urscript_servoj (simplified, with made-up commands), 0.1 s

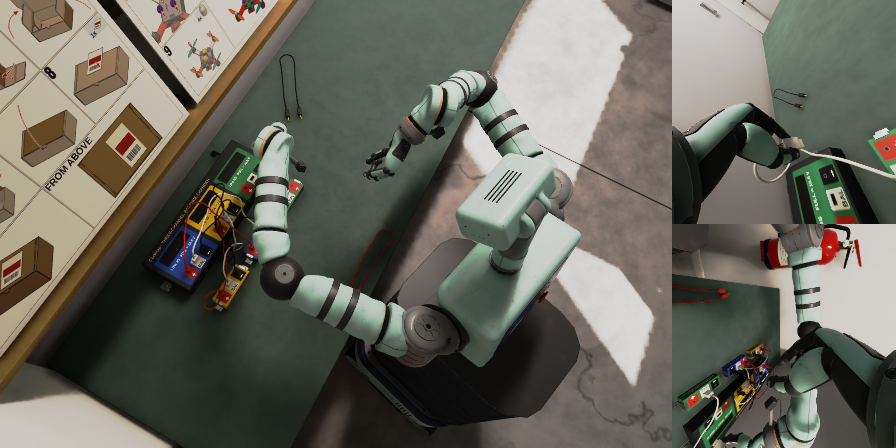R joints 96 43 -33 115 119 -87 -13, 425 40 293, 56 33 -76, -50 86 0, 10, tips 12 24 105, 13 55 105, 5 36 62. L joints 101 50 -71 74 109 -66 4, 675 98 142, 20 13 -97, -55 84 0, 5, tips 13 -29 104, 13 -55 106, 5 -38 53. Torso joints 172. Base. Camera 156 547 1333, 20 -32 -93, -72 -69 8
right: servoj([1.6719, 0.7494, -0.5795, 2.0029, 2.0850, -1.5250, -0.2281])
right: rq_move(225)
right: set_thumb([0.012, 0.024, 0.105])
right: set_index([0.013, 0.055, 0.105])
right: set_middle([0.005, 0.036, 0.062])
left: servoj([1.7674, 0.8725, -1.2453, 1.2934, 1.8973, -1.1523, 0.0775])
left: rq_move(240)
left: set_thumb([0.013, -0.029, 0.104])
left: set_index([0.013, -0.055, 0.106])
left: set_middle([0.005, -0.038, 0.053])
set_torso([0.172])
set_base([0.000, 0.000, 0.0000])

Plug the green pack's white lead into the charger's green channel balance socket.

right: rq_move(223)
right: set_thumb([0.012, 0.024, 0.104])
left: servoj([1.7145, 0.9371, -1.2151, 1.3605, 1.8397, -1.1099, -0.0758])
left: rq_move(255)
left: set_thumb([0.013, -0.038, 0.101])
left: set_index([0.015, -0.044, 0.103])
left: set_middle([0.005, -0.038, 0.052])
set_base([0.000, 0.000, 0.0005])
